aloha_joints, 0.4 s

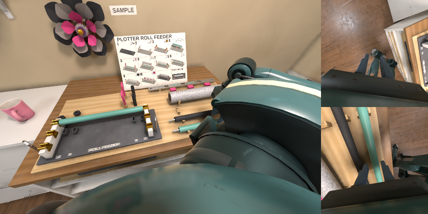R joints 98 136 -96 141 -94 94 -54, 141 -452 919, 0 0 -100, -86 51 0, 36. L joints 106 79 -82 124 -74 108 68, 331 331 1051, 0 0 -100, 34 -94 0, 32. Torso joints 363. Base. Head -45 45. Camera 87 -57 1294, 50 -50 -71, -71 -71 0
[1.842, 1.375, -1.423, 2.166, -1.287, 1.878, 1.190, 0.29, 1.706, 2.378, -1.675, 2.459, -1.639, 1.642, -0.949, 0.33, 0.363, 0.000, 0.000, 0.000, -0.785, 0.787]

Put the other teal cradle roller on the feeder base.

[1.842, 1.375, -1.422, 2.166, -1.287, 1.878, 1.190, 0.29, 1.695, 2.388, -1.734, 2.462, -1.694, 1.590, -0.943, 0.33, 0.363, 0.000, 0.000, 0.000, -0.783, 0.787]
